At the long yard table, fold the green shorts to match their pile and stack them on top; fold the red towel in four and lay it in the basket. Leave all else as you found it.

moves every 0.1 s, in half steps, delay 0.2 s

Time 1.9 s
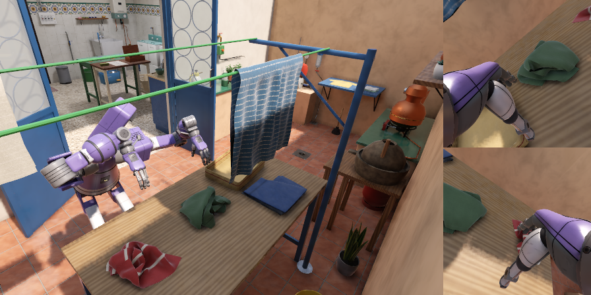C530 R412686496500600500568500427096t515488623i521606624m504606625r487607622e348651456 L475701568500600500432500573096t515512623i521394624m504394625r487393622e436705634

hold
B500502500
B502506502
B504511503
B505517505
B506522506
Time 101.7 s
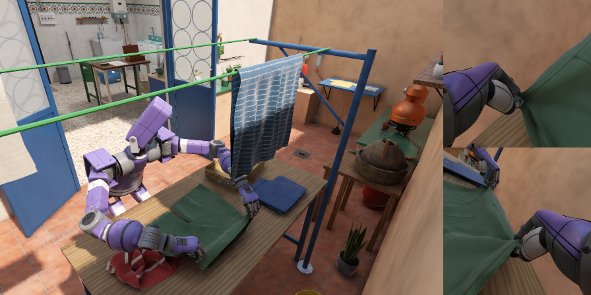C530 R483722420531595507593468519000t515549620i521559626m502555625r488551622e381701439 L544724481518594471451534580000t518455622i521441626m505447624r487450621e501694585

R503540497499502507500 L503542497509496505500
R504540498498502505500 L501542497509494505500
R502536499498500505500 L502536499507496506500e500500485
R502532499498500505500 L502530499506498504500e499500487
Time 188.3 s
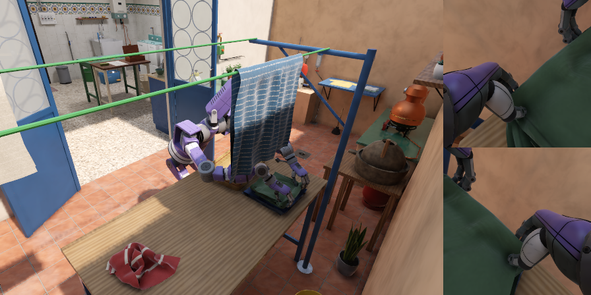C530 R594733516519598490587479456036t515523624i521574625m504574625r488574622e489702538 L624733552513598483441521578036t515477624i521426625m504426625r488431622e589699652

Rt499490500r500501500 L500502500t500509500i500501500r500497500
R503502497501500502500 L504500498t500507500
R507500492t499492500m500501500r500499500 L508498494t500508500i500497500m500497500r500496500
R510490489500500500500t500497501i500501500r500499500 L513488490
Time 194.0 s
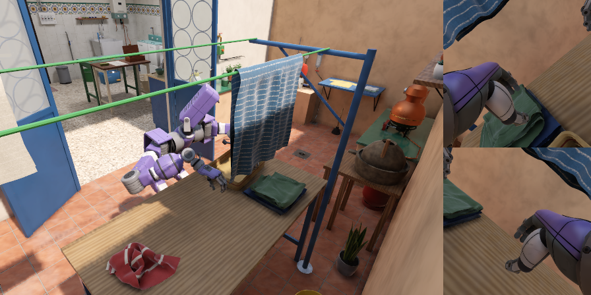C530 R503703503532593483582463455050t515514625i521580625m504579625r488580622e402693499 L546703552522593469446538575050t515486624i521421625m504420625r487420621e558691650

B493460497
B493459496
B494460496
B494460497
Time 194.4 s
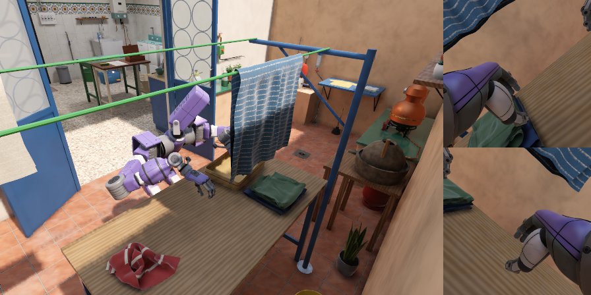C530 R488703492532593482581463454050t515514625i521580625m504579625r488580622e388693489 L532703540522593469447538576050t515486624i521421625m504420625r487420621e545691638

B493460497
B493459497
B493459496
B493458496
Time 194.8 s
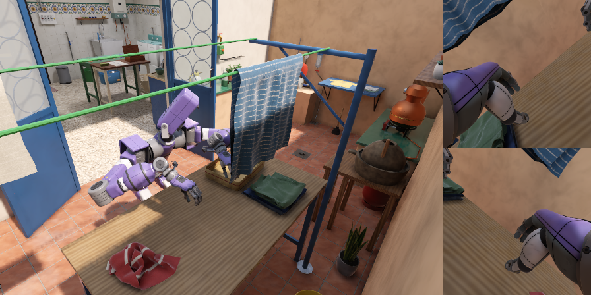C530 R473703480532593482581463454050t515514625i521580625m504579625r488580622e373693478 L517703527521593469448537577050t515486624i521421625m504420625r487420621e532691626

B493459496
B493459497
B493459497
B494460497
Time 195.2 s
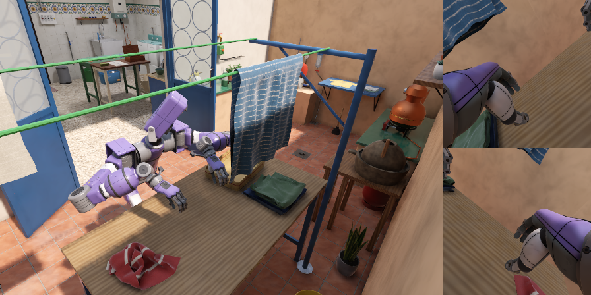C530 R458703468532593482580463453050t515514625i521580625m504579625r488580622e357693467 L502703515521593469449538577050t515486624i521421625m504420625r487420621e518691613

B494461497
B494462497
B494463497
B494463496
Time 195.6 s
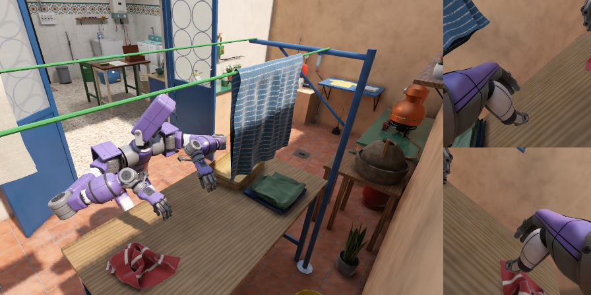C530 R441703456532593481580463452050t515514625i521580625m504579625r488580622e338693454 L486703502521593469449537578050t515486624i521421625m504420625r487420621e501691599

B494464497
B494465497
B494467497
B494468497
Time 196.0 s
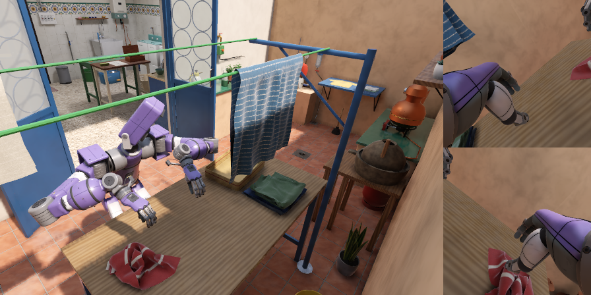C530 R429703447531593481579463451050t515514625i521580625m504579625r488580622e328693447 L474703493520593468450538578050t515486624i521421625m504420625r487420621e491691590

B495469498
B496471498
B496472497
B495473497
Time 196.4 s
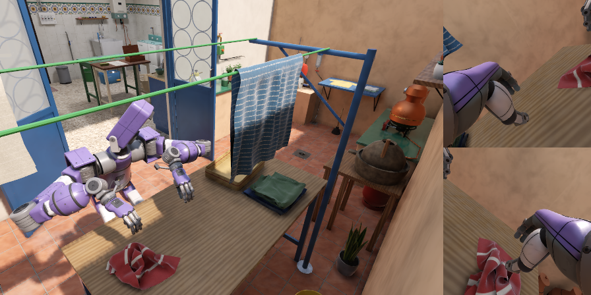C530 R417703438531593481579463451050t515514625i521580625m504579625r488580622e315693439 L462703484520593468451538578050t515486624i521421625m504420625r487420621e480691581

B495475498
B496477498
B497479498
L502500499 B497481499
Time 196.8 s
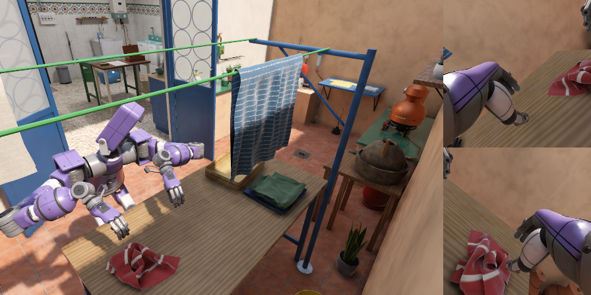C530 R406703431531593481578463450050t515514625i521580625m504579625r488580622e305693433 L452703476520593468451538579050t515486624i521421625m504420625r487420621e471691573

B497483499
B497484499
B498486498
B498488499
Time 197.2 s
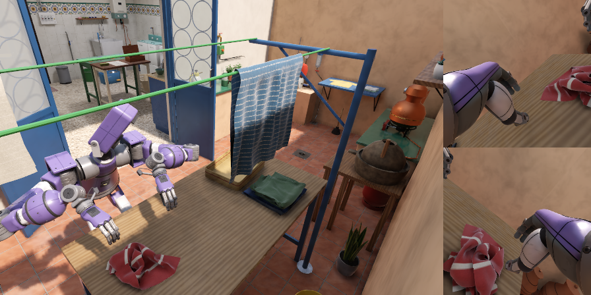C530 R399703426531593480578463450050t515514625i521580625m504579625r488580622e297693428 L445703471520593468451538579050t515486624i521421625m504420625r487420621e464691568

B499490499
B499492499
B499494499
hold
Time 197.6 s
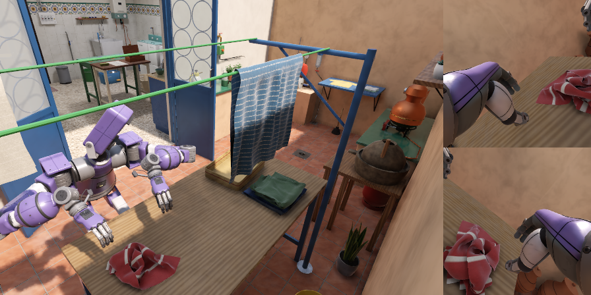C530 R395703423531593480578463449050t515514625i521580625m504579625r488580622e292693425 L441703467520593468452538579050t515486624i521421625m504420625r487420621e459691564

B500499500
hold
hold
hold
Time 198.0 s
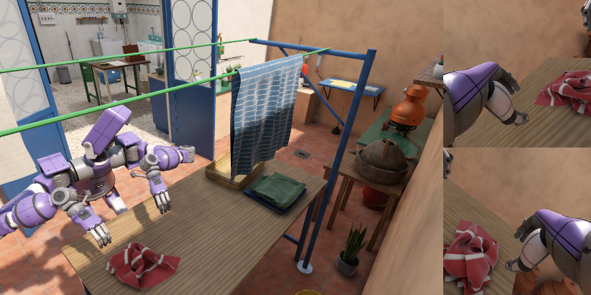C530 R394703422531593480578463449050t515514625i521580625m504579625r488580622e291693424 L440703467520593468452538579050t515486624i521421625m504420625r487420621e458691563

hold
L504502494501498502500r500501500
L508506488503494501500t500499500i500501500m500502500
L513512476503490503500t500495500i500502500m500501500
L519516465505486506500t500498500m500502500r500502500
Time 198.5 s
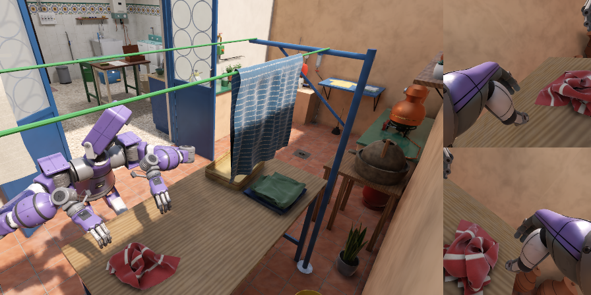C530 R394703422531593480578463449050t515514625i521580625m504579625r488580622e291693424 L440703466519593468451537579050t515486624i521421625m504420625r487420621e458691562

L525524458508482507500t500496500i500502500
L529528452510480507500t501490499i500506500m500504500r500503500
L529532452510480507500t500499500i500501500m500500501
L529532452508478507500t500493499i500504500m500503500r500503500
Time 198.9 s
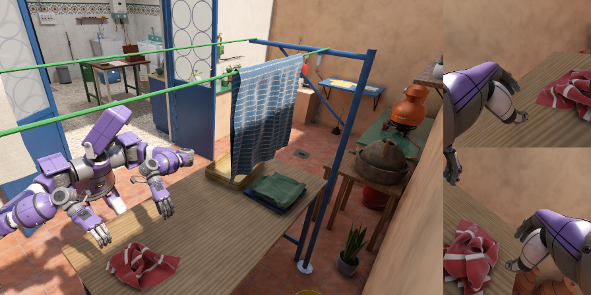C530 R394703422531593480578463449050t515514625i521580625m504579625r488580622e291693424 L444707460518595474442532575045t515483625i521422625m504422625r487422621e457692554

L529534452509478509500t499503500i500501500e484498446
L526536455509478509500t500501500i500502500m500503500r500502500
L526538455508478507500t500499500i500501500m500501500r500502500
L526538455508478507500t500493499i500503500m500502500r500502500
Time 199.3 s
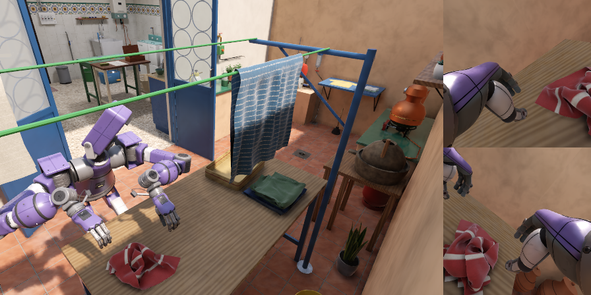C530 R394703422531593480578463449050t515514625i521580625m504579625r488580622e291693424 L450714449515598484429522567036t515477624i521427625m504425625r487425621e454692541

L526542455509478509500t500499500i500501500m500501500r500502500
L525542458509478511500t500495499i500504499m500503499r500502500
L526542460508478512500t500503501i500500501m500502500
L524544461505476511500i500501500m500502500r500501500
